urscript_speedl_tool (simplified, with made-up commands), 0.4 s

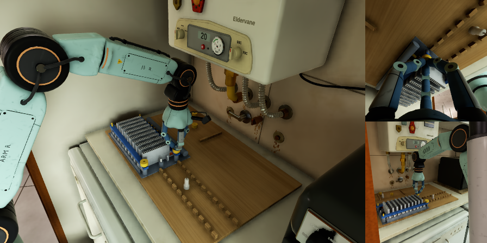R -15 500 658, -3 100 2, -67 0 -74, 5, tips 0 -10 146, 8 6 146, -10 5 147. Base. Camera 580, 1 53 85, 100 -1 0

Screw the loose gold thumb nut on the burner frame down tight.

speedl(in_tool([0.000, 0.000, -0.021, 0.00, 0.00, -0.03]), a=5)
rq_move(237)
set_thumb([0.000, -0.002, 0.000])
set_index([0.004, -0.002, 0.000])
set_middle([0.000, 0.000, 0.000])
set_base([0.000, 0.000, 0.000])
